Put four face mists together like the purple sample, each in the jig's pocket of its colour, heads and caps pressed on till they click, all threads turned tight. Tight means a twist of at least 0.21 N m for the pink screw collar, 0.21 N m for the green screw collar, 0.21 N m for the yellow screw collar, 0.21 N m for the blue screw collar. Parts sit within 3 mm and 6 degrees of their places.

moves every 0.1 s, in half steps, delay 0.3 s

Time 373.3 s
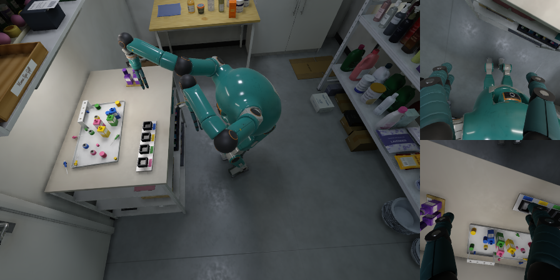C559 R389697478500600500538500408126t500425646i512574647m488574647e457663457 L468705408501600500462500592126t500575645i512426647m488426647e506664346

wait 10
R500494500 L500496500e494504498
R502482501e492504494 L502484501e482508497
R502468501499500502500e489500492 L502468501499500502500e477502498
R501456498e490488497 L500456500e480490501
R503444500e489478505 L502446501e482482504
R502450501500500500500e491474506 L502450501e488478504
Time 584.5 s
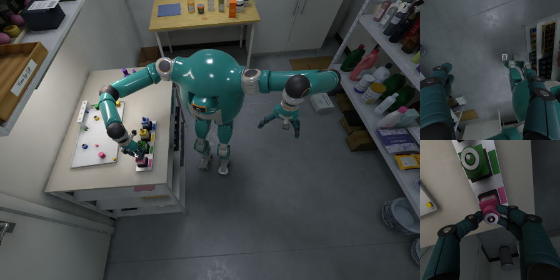C559 R390729367500600500591500457019t500482645i512518646m488518646e358683433 L562673363500600501404500528126t500575645i512426647m488426647e613648406

R500502500502588501500
R500502500502588501500
R500502500500588500500
R502502501501588498500
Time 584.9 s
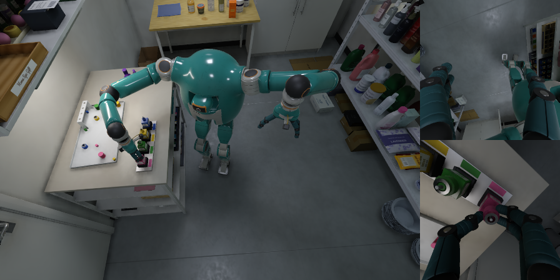C559 R390729367500600500545500411019t500482645i512518646m488518646e359684433 L562673363500600501404500528126t500575645i512426647m488426647e613648406

R502502501503588500500
R500502500503588500500
R501502498500586500500
R500502500500588500500
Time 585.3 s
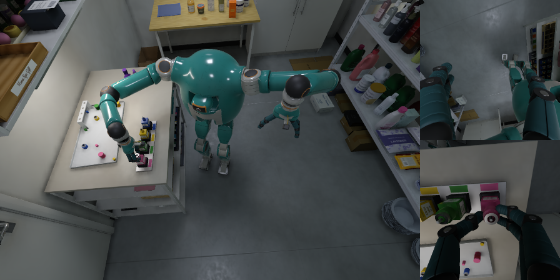C559 R391729368500600500481500402019t500482645i512518646m488518646e359685433 L562673363500600501404500528126t500575645i512426647m488426647e613648406

R500502500503588500500
R501500498503586500500
R501502498502588501500
R501502498500588500500
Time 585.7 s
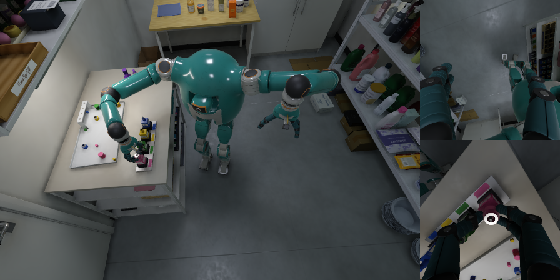C559 R391729368500600500431500428019t500482645i512518646m488518646e359686433 L562673363500600501404500528126t500575645i512426647m488426647e613648406

R500502500501588498500
R500502500501586498500
R501502498501588498500
R501502498501588498500
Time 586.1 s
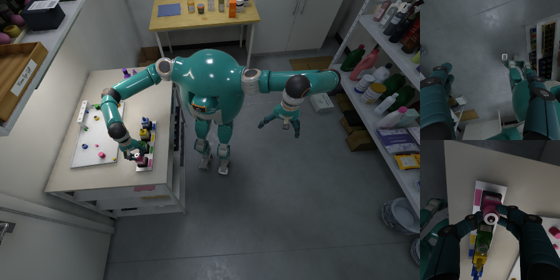C559 R391729367500600500400500494019t500482645i512518646m488518646e359687433 L562673363500600501404500528126t500575645i512426647m488426647e613648406

R501502498500588500500
R501502498500586500500
R500502500501564498500
R498500499501530498500
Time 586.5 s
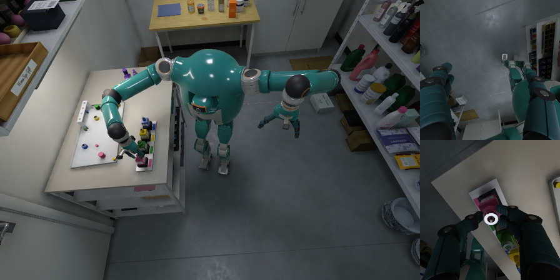C559 R391729367500600500413500550019t500482645i512518646m488518646e360688432 L562673363500600501404500528126t500575645i512426647m488426647e613648406

hold
hold
R500500500t500529485i500476490m500476490
R500500500500492500500t500515494i500488496m500488496
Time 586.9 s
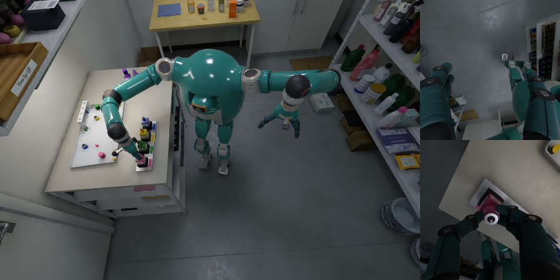C559 R391729367500600501431500572019t500482645i512518646m488518646e360689432 L562673363500600501404500528126t500575645i512426647m488426647e613648406

R501500498500482500500t500499500i500500501m500500501
R501500498498462499500t500498500i500501500m500501500e495480504
R500500500498442499500t500498500i500503500m500503500
R500500503498420499500t500497499i500503499m500503499
R502500501498404499500t500496500i500505500m500505500
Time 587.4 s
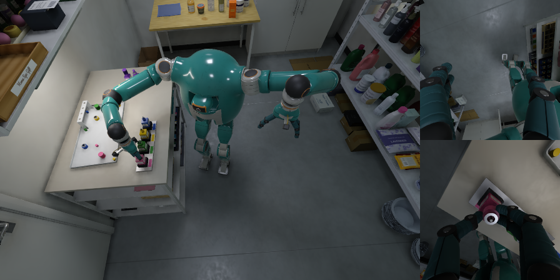C559 R391729367500600501421500561023t500479645i512519647m488519647e360687432 L562673363500600501404500528126t500575645i512426647m488426647e613648406

R500500500497398500500t500496500m500505500e498490503
R499500502499396502500m500503500
R499500502500394500500
R499502502500394500500
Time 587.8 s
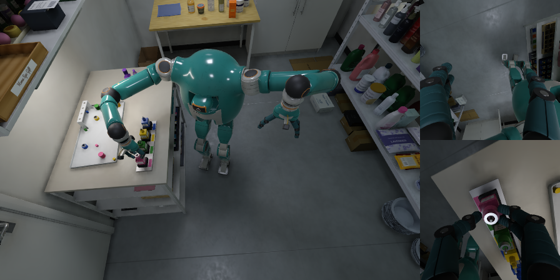C559 R391729367500600500400500499032t500475645i512524646m488524646e359685433 L562673363500600501404500528126t500575645i512426647m488426647e613648406

R500500500498392499500
R499500502498394499500
R499500502498394499500
R499500502500394500500
